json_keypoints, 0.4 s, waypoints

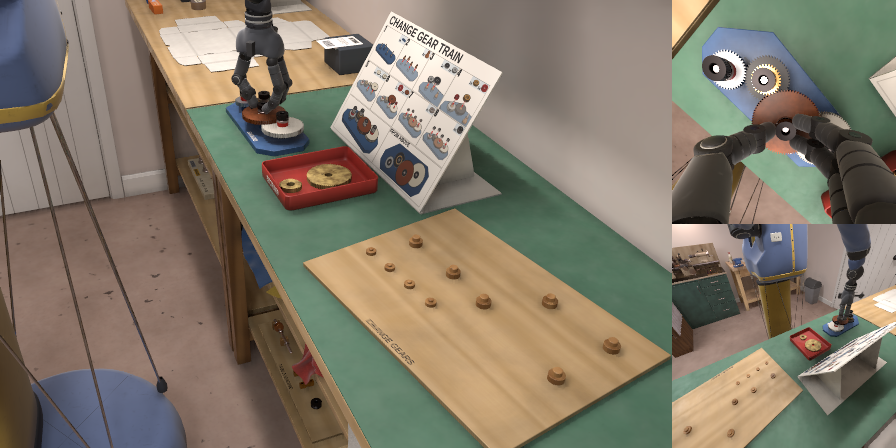R 559 208 939, -1 0 -100, 79 -61 -1, 19, tips 0 -22 177, 15 20 178, -15 19 177. Base. Camera 317 -1288 1571, 23 81 -54, 96 -27 1
{"arm": {"points": [560.4, 207.2, 1058.6, 543.6, 219.5, 938.9, 574.1, 195.9, 938.4], "thumb": [0.0, -21.7, 176.8], "index": [15.2, 20.1, 177.7], "middle": [-15.2, 18.6, 177.5]}, "base": [0.0, 0.0, 0.000]}

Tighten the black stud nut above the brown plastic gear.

{"arm": {"points": [561.9, 208.3, 1059.2, 560.2, 220.2, 939.3, 562.3, 198.4, 939.1], "thumb": [0.0, -9.1, 172.3], "index": [15.2, 11.9, 175.3], "middle": [-15.2, 12.2, 176.1]}, "base": [0.0, -0.1, -0.001]}
